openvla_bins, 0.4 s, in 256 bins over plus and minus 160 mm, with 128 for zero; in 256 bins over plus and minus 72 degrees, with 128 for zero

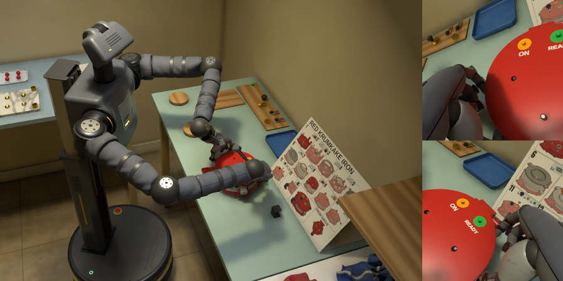R 158 143 1678, -28 51 81, 75 -42 52, 35, tips 9 13 123, 13 84 125, 6 43 70, -10 41 62, -21 40 56. L 45 69 1775, 0 79 61, -73 42 -54, 36, tips 14 -12 112, 15 -82 113, 7 -43 74, -10 -40 66, -21 -39 59. Base. Camera 1295, 4 -75 -66

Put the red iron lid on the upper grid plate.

128 131 131 128 128 128 61 128 127 129 128 128 128 128 128 129 128 128 129 128 128 129 128 132 130 128 128 128 56 128 128 128 128 128 128 128 128 128 128 128 128 128 128 128 128 128 128
